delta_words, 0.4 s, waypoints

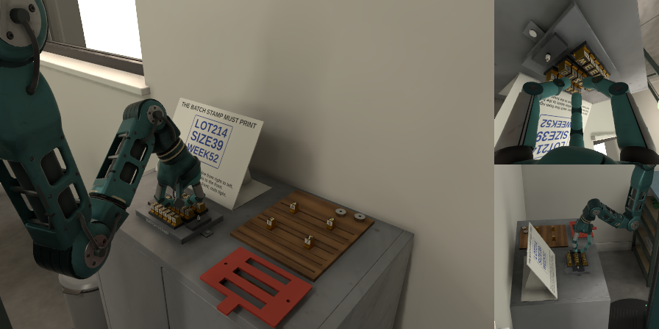R -161 455 763, -12 89 43, -91 -28 31, 23, tips 0 -20 152, 17 10 152, -17 10 152. Base. Camera 1426, 0 43 90, 100 0 0

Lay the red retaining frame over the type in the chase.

R right 47 up 2 near 19 tipaway 18 cw 36 tipleft 13 open 1t500499500i500500500m501500500 B500500500
